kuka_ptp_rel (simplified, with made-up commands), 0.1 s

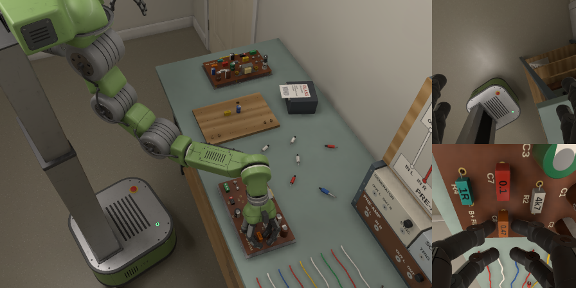R joints 62 5 39 58 16 -103 -14, 272 -701 49, -11 -37 -92, 96 -28 0, 17, tips 18 -17 147, 18 16 147, -18 14 146, -18 -14 146. L joints 35 -12 96 25 125 141 -126, 441 446 191, 0 0 -100, 80 -60 0, 126, tips 18 74 147, 18 -74 147, -18 -74 147, -18 74 147. Torso joints 793. Base. Camera -131 -1034 1124, 37 52 -77, 81 -58 -1

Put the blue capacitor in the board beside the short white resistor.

R: PTP_REL {A1 -0.02, A2 -0.13, A3 0.41, A4 0.17, A5 0.27, A6 -0.59, A7 0.17}
R: GRIP(16.3)
R: SET_ring({ring_x 0.0, ring_y -0.7, ring_z 1.0})
